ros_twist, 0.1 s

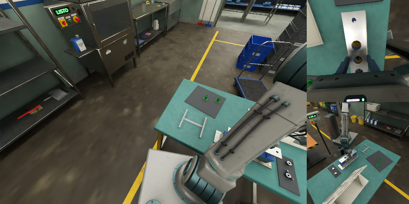R 286 -318 109, 0 0 -100, -94 34 0, 54. Base. Camera -2 163 688, 62 11 -78, 17 -98 0

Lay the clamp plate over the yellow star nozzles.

twist: {linear: {x: -0.001, y: -0.003, z: -0.039}, angular: {x: 0.00, y: 0.00, z: 0.00}}
gripper: {position: 0.040}
cmd_vel: {linear: {x: 0.000, y: 0.000}, angular: {z: 0.00}}
